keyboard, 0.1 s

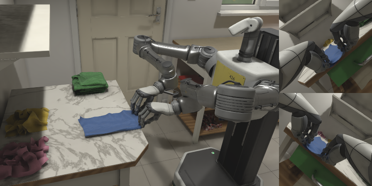R 17 642 975, -46 84 -29, -71 -54 -45, 0, tips 17 43 133, 26 56 135, 6 56 135, -11 52 132. L 48 641 886, -54 84 -4, 84 54 6, 0, tips 17 -43 133, 24 -58 135, 6 -57 135, -11 -53 131. Base. Camera 1457, 2 49 87, 100 -5 0

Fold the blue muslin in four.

R> d1 r1 w1 L> d1 r1
